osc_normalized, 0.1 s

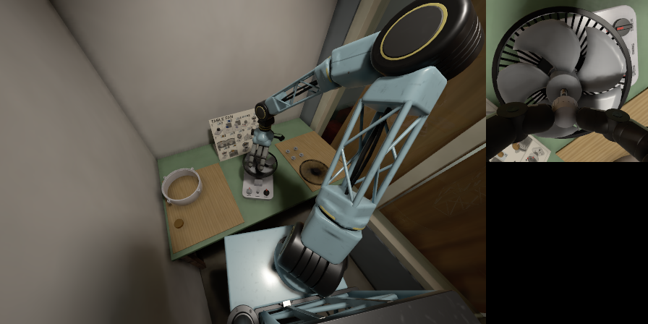R 593 -7 1018, -3 2 -100, -87 50 3, 19, tips 0 -24 158, 30 95 176, 0 19 160, -30 95 176. Base. Camera 15 191 1700, 61 -10 -78, -16 -99 0

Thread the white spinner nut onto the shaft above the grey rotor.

[0.001, -0.005, -0.058, 0.000, 0.000, 0.000, 0.94, 0.000, 0.000, 0.000, 0.000, 0.000, 0.000, 0.000, 0.000, 0.000, 0.000, 0.000, 0.000, 0.000, 0.000, 0.000]
